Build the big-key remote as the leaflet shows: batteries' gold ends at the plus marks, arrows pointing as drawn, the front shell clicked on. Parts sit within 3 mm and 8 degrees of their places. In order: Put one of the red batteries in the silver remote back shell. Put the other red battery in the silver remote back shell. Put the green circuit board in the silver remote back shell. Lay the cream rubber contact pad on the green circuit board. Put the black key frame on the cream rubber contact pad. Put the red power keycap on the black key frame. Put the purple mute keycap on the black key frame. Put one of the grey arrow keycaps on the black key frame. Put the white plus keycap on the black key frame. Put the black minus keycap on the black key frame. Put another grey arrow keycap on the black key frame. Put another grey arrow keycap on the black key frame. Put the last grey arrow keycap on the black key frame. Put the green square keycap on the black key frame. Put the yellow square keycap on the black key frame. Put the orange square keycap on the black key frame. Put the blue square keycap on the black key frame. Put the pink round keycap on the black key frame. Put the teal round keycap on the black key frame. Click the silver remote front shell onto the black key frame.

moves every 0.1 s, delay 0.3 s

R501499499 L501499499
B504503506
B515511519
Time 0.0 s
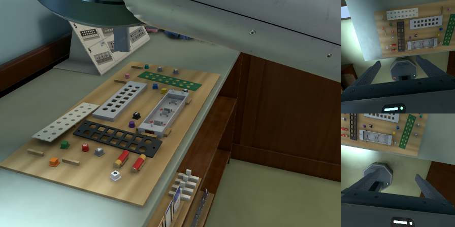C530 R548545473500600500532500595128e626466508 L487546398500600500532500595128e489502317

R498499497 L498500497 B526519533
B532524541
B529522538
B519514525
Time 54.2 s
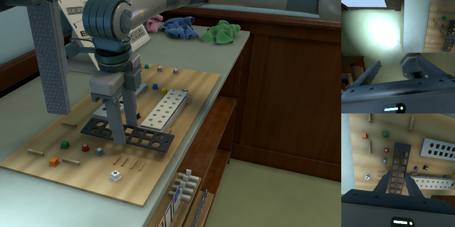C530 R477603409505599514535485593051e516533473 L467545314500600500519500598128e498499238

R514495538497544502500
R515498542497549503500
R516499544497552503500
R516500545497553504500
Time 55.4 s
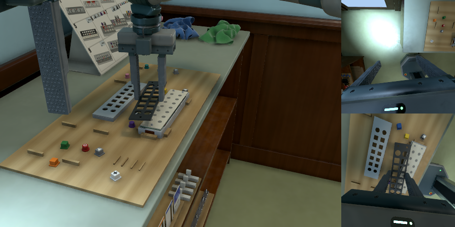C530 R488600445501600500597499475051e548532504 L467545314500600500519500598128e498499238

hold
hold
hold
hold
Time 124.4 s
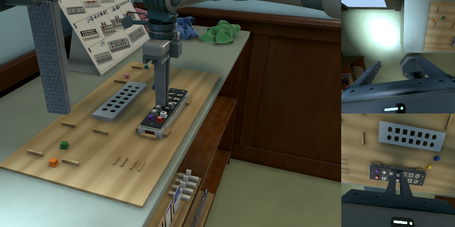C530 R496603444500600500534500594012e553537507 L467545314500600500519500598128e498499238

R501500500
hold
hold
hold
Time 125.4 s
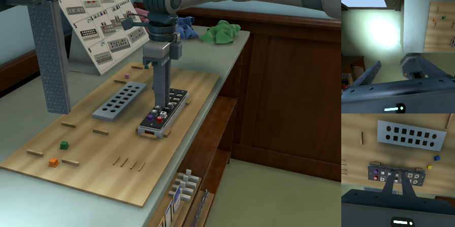C530 R496604444500600500535500594015e553537507 L467545314500600500519500598128e498499238

R500477500
R495479495500504500500
R486485489500510500512
R473491479500520500500e468495479
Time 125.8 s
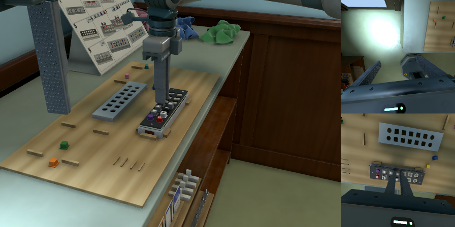C530 R496600445500600500535500594015e553536507 L467545314500600500519500598128e498499238

R459496469500529500500e456497469
R448498461500537500500e447498460
R442500456500542500500
R439500454500544501500
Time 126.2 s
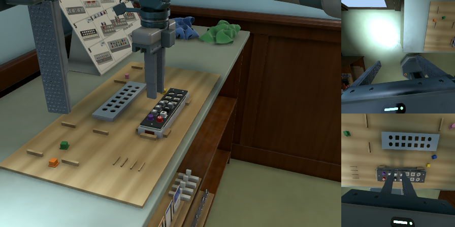C530 R490595440500600500548500588027e548533505 L467545314500600500519500598128e498499238

R439500454500545501500
R439504454500545501500
R439507455500545501500
R445509459500540501500
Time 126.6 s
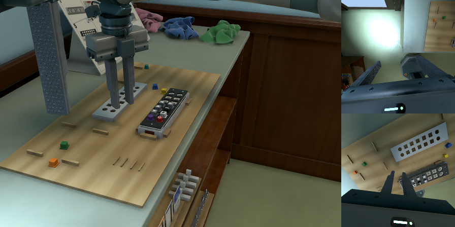C530 R470596426501600500583499556027e530533490 L466545314500600500519500598128e498500238

R454510466501533502500
R467509475501524502500
R478507484500517502500
R489504492
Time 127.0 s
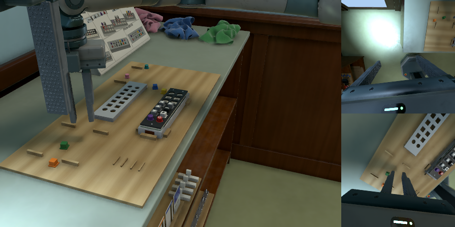C530 R448599410502600500600498504027e512534466 L466545314500600500519500598128e498500238

hold
R499500500500501501500
hold
hold
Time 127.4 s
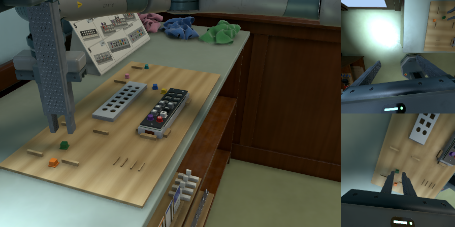C530 R442601406501600500599499490027e509535459 L466545314500600500519500598128e498500238

hold
R501510500
R500519500
R500524500
R500520500
R501514500500501501500
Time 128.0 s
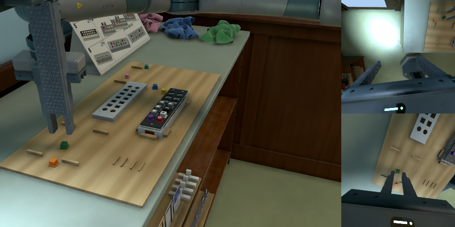C530 R442601406500600500599500489027e509536459 L467545314500600500519500598128e498500238

R501509500
hold
R501501501500500500480
hold
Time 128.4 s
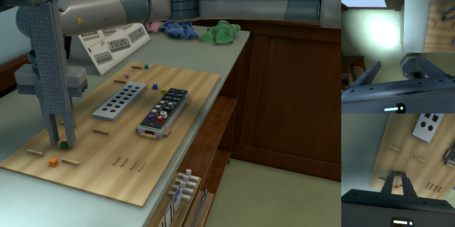C530 R442609406500600500599500489027e509540458 L466545314500600500519500598128e498500238

hold
hold
R501497500
R501491500
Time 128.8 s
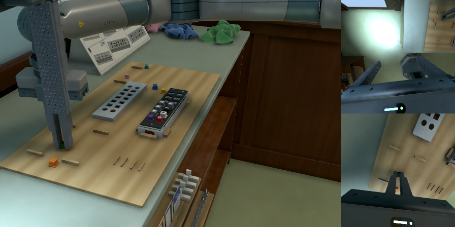C530 R442610406500600500599500489012e509540458 L466545314500600500519500598128e498500238

R502482501
R507474505
R515470510500502500500
R528472519500503500500
R541476529500505500500
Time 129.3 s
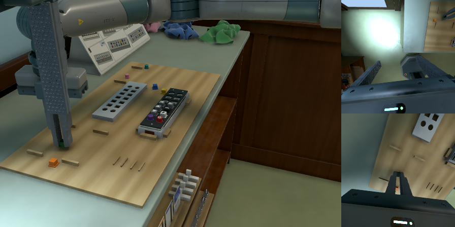C530 R442608406500600500599500489012e509539458 L466545314500600500519500598128e498500238

R552484536499505499500
R558490541499506499500
R561495542499507498500
R562497542500507498500
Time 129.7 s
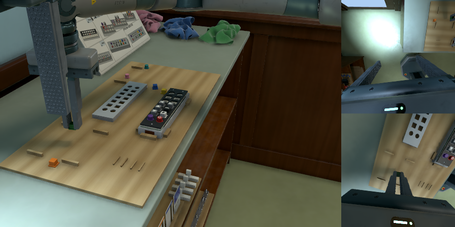C530 R449599411499600501599501486012e513535468 L466545314500600500519500598128e498500238

R562499542500507498500
R562500543500507499500
R562500543500507499500
R561500542500506499500
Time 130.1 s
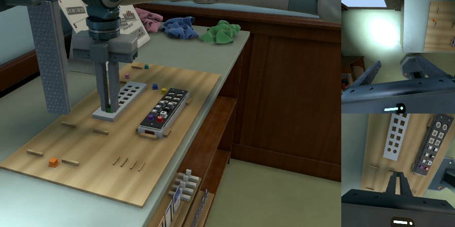C530 R468596424499600500598501479012e527534487 L467545314500600500519500598128e498500238

R555501537500506499500
R546503531500505499500
R534505522
R524507515500502499500
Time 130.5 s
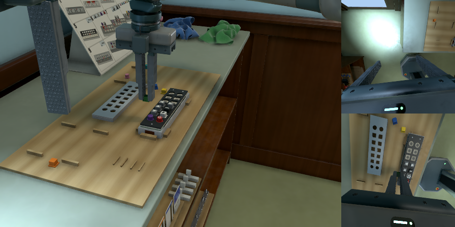C530 R489596438499600500596501471012e545535502 L467545314500600500519500598128e498500238

R513509508
R507510504500501499500
R503509501
R501507500
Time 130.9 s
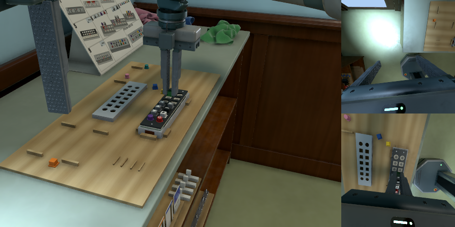C530 R502598447499600500594501467012e560536511 L467545314500600500519500598128e498500238

hold
hold
hold
hold
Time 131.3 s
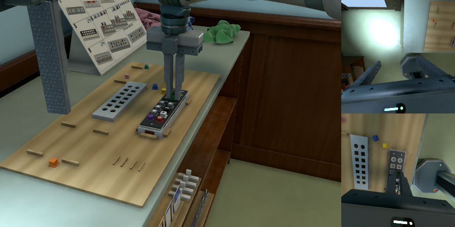C530 R503601448500600500594500466012e560537511 L466545314500600500519500598128e498500238

R501500499
R501501498e498499499
R501502498e499499500
R501503499e499499500
R501504500
R501504501
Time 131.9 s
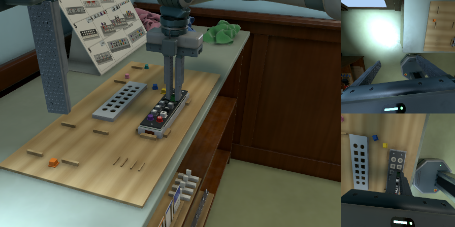C530 R503602448500600500594500466012e560537511 L467545314500600500519500598128e498500238

R501503500
R501503500
R501502500
hold
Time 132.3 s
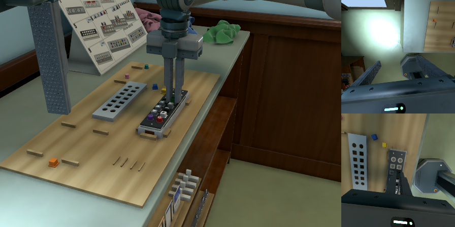C530 R503603448500600500594500466012e560537511 L467545314500600500519500598128e498500238

hold
hold
hold
R501499499500500501514
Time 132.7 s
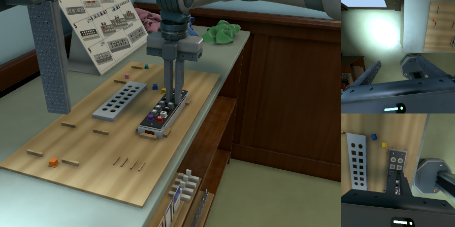C530 R503604448500600500594500466012e560538511 L467545314500600500519500598128e498500238

R501499499500500501507
hold
hold
hold
R501495500
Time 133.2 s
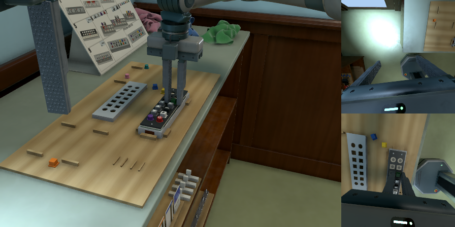C530 R503604448500600500594500466019e560538511 L467545314500600500519500598128e498500238

R501490500
R501483500
R501480501
R500483505
R498488512500499500508
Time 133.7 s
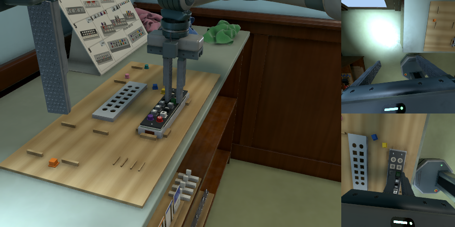C530 R503602448499600500594501466019e561537511 L467545314500600500519500598128e498500238

R495494525500498499500
R492498537500497500500
R490502547500496500500
R489505551500496500500
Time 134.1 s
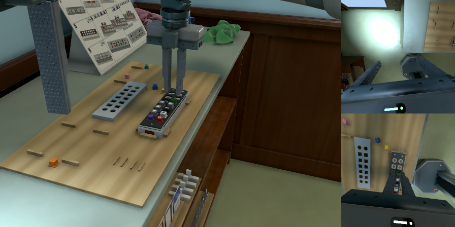C530 R503597450499600500594501466027e561535512 L467545314500600500519500598128e498500238

R490506548501496500500
R491507541501496500500
R494506529
R496505520
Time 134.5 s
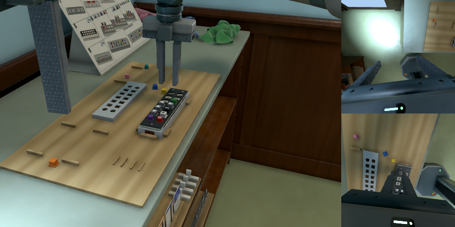C530 R499598466500600499596500471027e568535514 L467545314500600500519500598128e498500238

hold
R499501505
R500499501
hold
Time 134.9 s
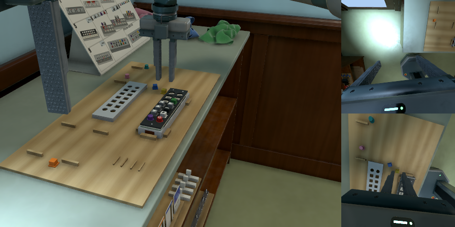C530 R497601476500600500596500474027e572536516 L467545314500600500519500598128e498500238

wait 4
R501499498
hold
hold
hold
R500509499e497499499
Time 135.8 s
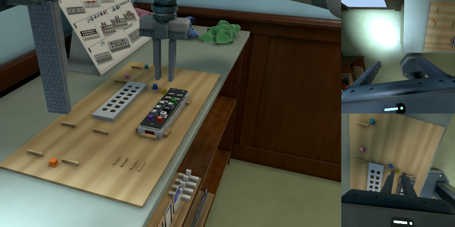C530 R497601477500600500596500473027e572536516 L467545314500600500519500598128e498500238

R500519499e498505499
R500523499500501501500e499508499
R501521499e499508499
R501514499
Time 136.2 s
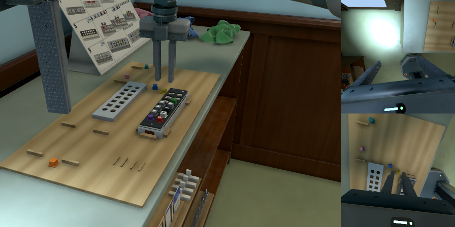C530 R497602476500600500596500474027e572536516 L467545314500600500519500598128e498500238

R501508499
hold
R501501499500500500480
hold
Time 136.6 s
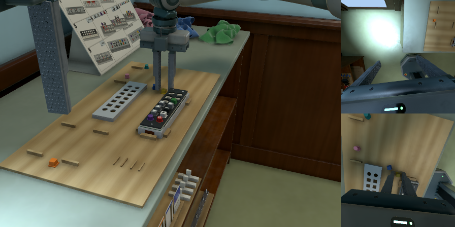C530 R497609476499600500596501473027e572538516 L467545314500600500519500598128e498500238

hold
hold
R501497500
R501491500
R501482500
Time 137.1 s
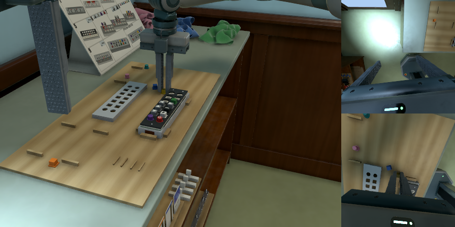C530 R497610476500600500596500473012e572538516 L467545314500600500519500598128e498500238

R501474499
R501470499500499500500
R500472496500495499500
R500477493500489499500
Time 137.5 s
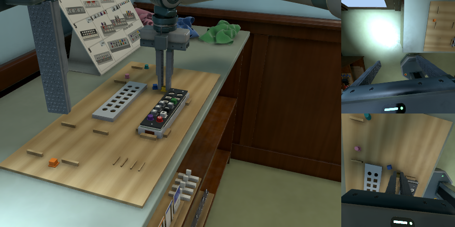C530 R497607476499600500596501473012e573537516 L467545314500600500519500598128e498500238

R501484486500478500500
R501489480500467500500
R502493474500458500500
R501496472500453500500e484499494
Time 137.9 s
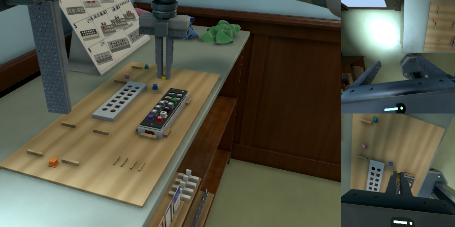C530 R497598474500600500599500484012e571534516 L467545314500600500519500598128e498500238

R501498470500450500500e482499493
R501499470500449500500e481498492
R502499469500449500500
R502499470500450500500
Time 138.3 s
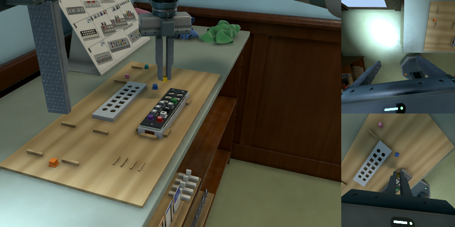C530 R497596466500600500596500529012e568534514 L467545314500600500519500598128e498500238

R502501473500456500500
R501502478499463500500
R501505484499473500500
R501507489500481500500
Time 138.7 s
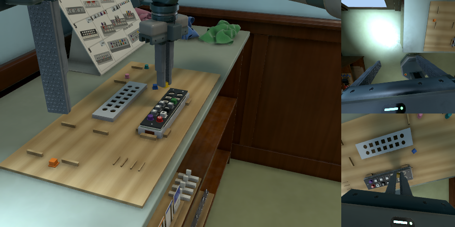C530 R497596456500600500563500577012e562533512 L467545314500600500519500598128e498500238

R501509493500489500500
R501509497
R501508499
R501506500
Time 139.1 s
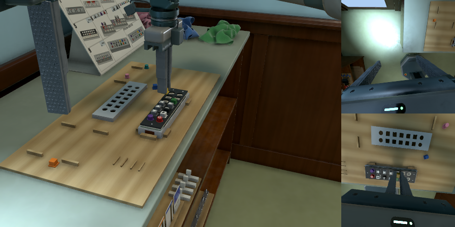C530 R497598451500600500536500593012e558535510 L467545314500600500519500598128e498500238

hold
hold
hold
hold
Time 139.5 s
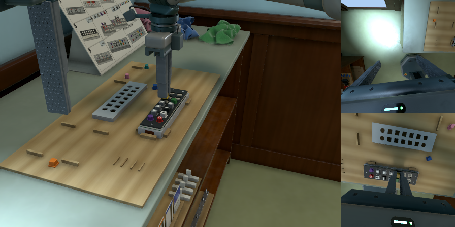C530 R497601451500600499534501594012e558536510 L467545314500600500519500598128e498500238

R501500499
R501501500
R501503500
R501504500
R501503499
R500502498
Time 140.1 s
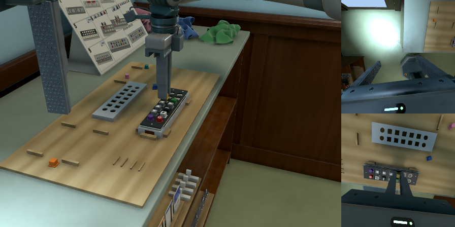C530 R497602451500600499534501594012e558537510 L467545314500600500519500598128e498500238

R500501498
R500502499
R500502500
R501503500
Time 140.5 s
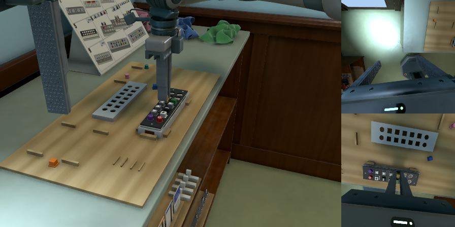C530 R497603450500600499534501594012e558537510 L467545314500600500519500598128e498500238

hold
R501501500
hold
hold
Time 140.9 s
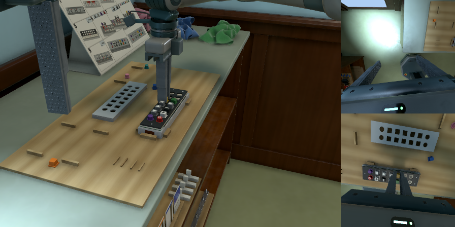C530 R497604450500600499534501594012e558538510 L467545314500600500519500598128e498500238

R501500500501500500514
R501500500501500500503
R501496500
R501490500
R501483500
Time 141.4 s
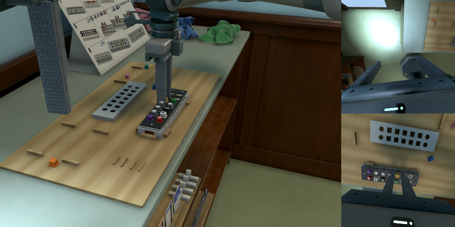C530 R497604451500600500534500594022e558538510 L467545314500600500519500598128e498500238

R501476500
R498476497
R492481491
R482488480500499500512e473492485
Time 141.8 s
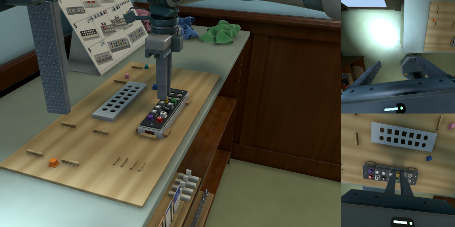C530 R497601451500600500534500594015e558537510 L467545314500600500519500598128e498500238

R470494466
R459497455500498500500
R451498446500498500500
R447499442500497500500
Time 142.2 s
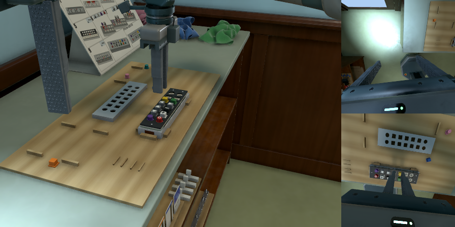C530 R493595447500600500533500594027e554534508 L467545314500600500519500598128e498500238

R446499440500497501500
R446500440500497501500
R446501440500497501500
R445504440500497501500
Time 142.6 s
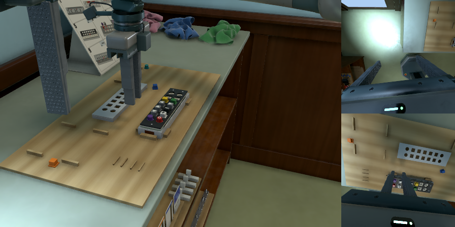C530 R476595429501600500531500595027e535534495 L466545314500600500519500598128e498500238

R445507439500497502500
R449509444
R456511451500498502500
R465510463
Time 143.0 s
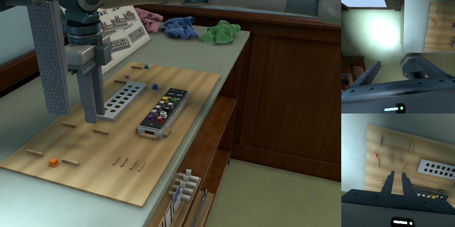C530 R457596409502600500528499596027e517534474 L466545314500600500519500598128e498500238

R475509474
R485507485499499501500
R493504493
hold
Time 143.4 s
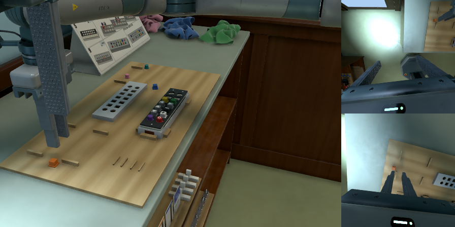C530 R442599393501600500526499597027e506535452 L466545314500600500519500598128e498500238

hold
R501499500500500501500
hold
R501501501
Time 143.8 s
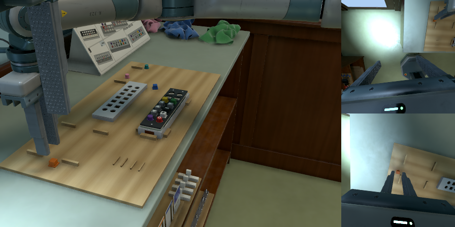C530 R439601390501600500525500597027e504536446 L466545314500600500519500598128e498500238

R501509501
R501518501500501501500
R501522501
R501520500
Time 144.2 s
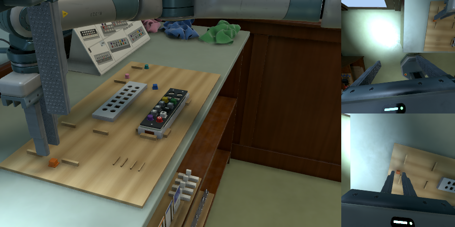C530 R439601390500600500525500597027e504536446 L466545314500600500519500598128e498500238

R501514500
R501508500
R501503501
R501501501500500500480
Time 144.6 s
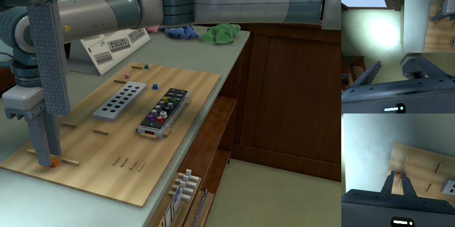C530 R439608390500600500526500597027e504539446 L466545314500600500519500598128e498500238

hold
hold
hold
R501497500
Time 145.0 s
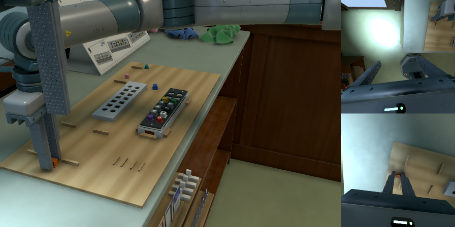C530 R439610390500600500526500597011e504541446 L466545314500600500519500598128e498500238

R502490500
R502482501500501500500
R507474506500504500500
R513470513500509500500
R526472526500518500500
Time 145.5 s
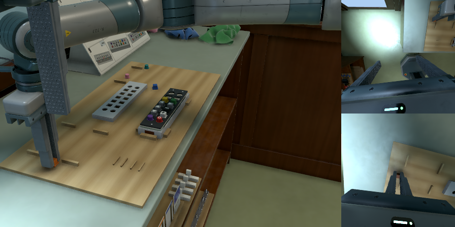C530 R439609390500600500526500597012e504540446 L466545314500600500519500598128e498500238

R538477538500526499500
R548484547499533499500
R554490552499537499500
R556494555500540499500
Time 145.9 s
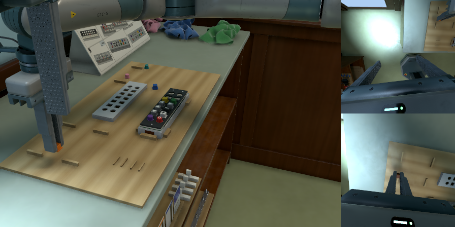C530 R443601394499600500535500594012e506536452 L466545314500600500519500598128e498500238

R557497556500540499500
R558499556500541498500
R558500556500541498500e550500557
R558500556500541499500
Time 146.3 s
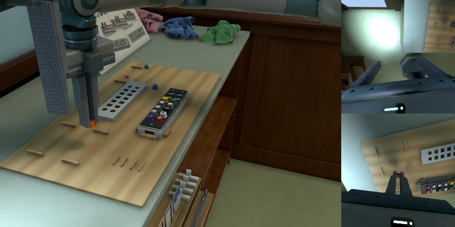C530 R459596410498600500569501572012e517535473 L467545314500600500519500598128e498500238

R558500556500540499500
R558500556500540499500
R557500554499540499500
R551501548500536499500
